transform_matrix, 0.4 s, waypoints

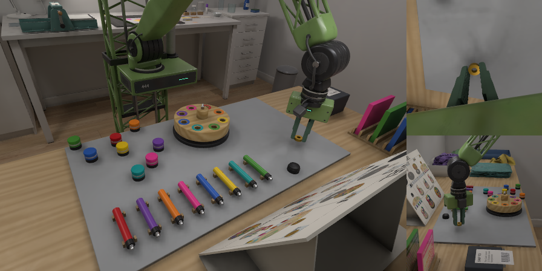R 877 141 28, 0 0 -100, -87 -50 0, 21. Base. Camera 1202 -453 442, -66 48 -57, 55 83 6
matrix: 0.498 -0.867 0.000 0.877 -0.867 -0.498 -0.001 0.141 0.001 0.000 -1.000 0.028; gripper: 0.021
base: 0.000 0.000 0.000

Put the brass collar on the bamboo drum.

matrix: 0.497 -0.868 -0.001 0.779 -0.868 -0.497 -0.001 0.034 0.001 0.002 -1.000 0.088; gripper: 0.000
